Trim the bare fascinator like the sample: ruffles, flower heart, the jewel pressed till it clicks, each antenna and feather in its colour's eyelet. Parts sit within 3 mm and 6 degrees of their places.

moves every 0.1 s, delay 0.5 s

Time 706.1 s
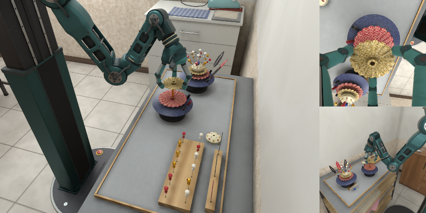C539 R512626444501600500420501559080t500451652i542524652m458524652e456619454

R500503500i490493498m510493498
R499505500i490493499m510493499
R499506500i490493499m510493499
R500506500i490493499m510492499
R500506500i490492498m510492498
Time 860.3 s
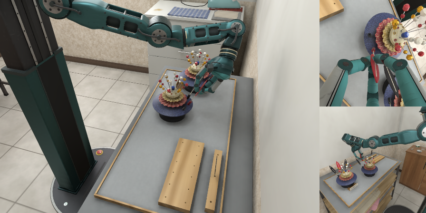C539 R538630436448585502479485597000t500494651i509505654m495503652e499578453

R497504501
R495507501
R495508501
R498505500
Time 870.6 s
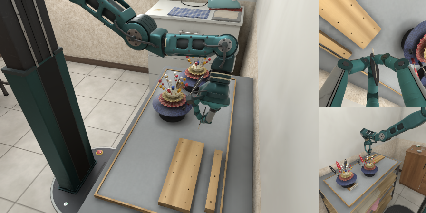C539 R535629398482597517510485598000t500494651i509505652m496502651e485568429

R496504509503505503500t501507496m511497494
R497503503t501507496m511497494
Rt501507496m511497494
Rt501507496m511497494
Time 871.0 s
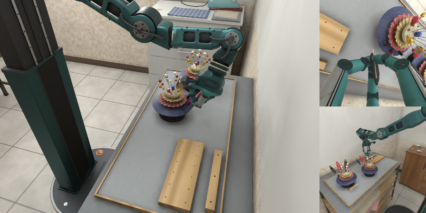C539 R531627415474592531533479592000t500494651i509505652m496502651e489563433

Rt501507496m511497494
R500501501t501507496m511497494
R498503502t501507496m511497494
R497504504t501507496i485492491m511497494
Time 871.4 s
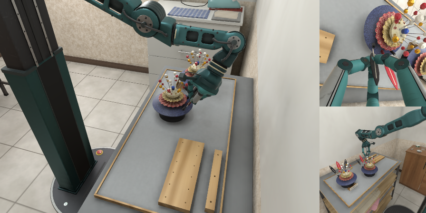C539 R529628421471588537542477588000t500494651i509505652m496502651e491560433

R497504503t501507496m511497494
R498503502t501507496m511497494
R499503501t501507496m511497494
R499503501t501507496m511497494
R499503502t501507496m511497494
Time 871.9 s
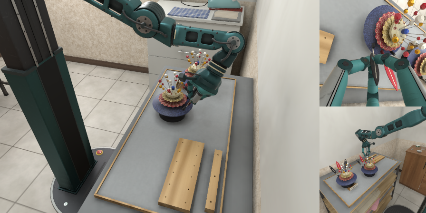C539 R529628421471588537542477588000t500494651i509505652m496502651e490561433

R499503502t501507496m511497494
Rt501507496m511497494
Rt501507496m511497494
Rt501507496m511497494
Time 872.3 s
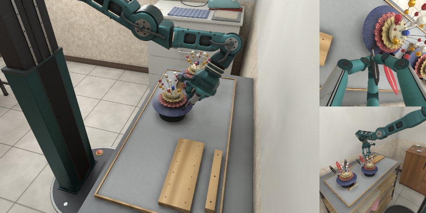C539 R528629422471588537542477588000t500494651i509505652m496502651e489563434

Rt501507496m511497494
Rt501507496m511497494
Rt501507496m511498494
R499501500t501507496m511498494
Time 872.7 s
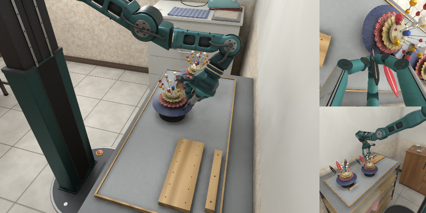C539 R528631423471588537542477588000t500494651i509505652m496502651e489564434

R498505502t501507496m511498494
R497507503t501507496m511498494
R498506503t501507496m511498494
R500505501t501507496m511498494
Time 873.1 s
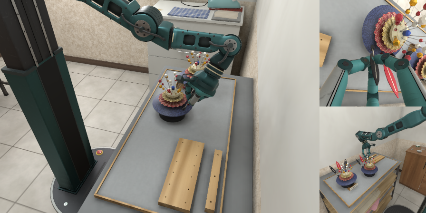C539 R528631423471588537542477588000t500494651i509505652m496502651e489564434

R503507498t501507496m511498494
R504507496t501504498i491495495m507499497
R503503496500501499500t500501499i498499499m501500499
Rt500499500i501500500m499500500
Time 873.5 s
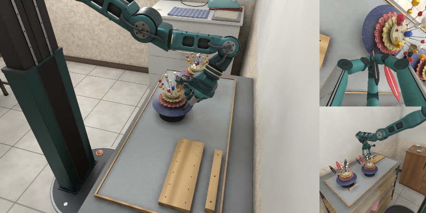C539 R527632423472588537542477588000t500494651i509505652m496502651e489565434

Rt500499500i501500500m499501500
Rt500498500i501501500m499501500
Rt500498499i502501499m498501499
Rt500495500i504502500m495503500
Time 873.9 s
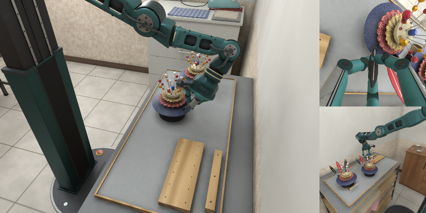C539 R528634423471588537542477588000t500494651i510506652m496502651e491560433

Rt500495500i504502500m494503500
Rt500495501i502501501m495503501
Rt500497501i499500500
Rt500494501i503502500m494503501
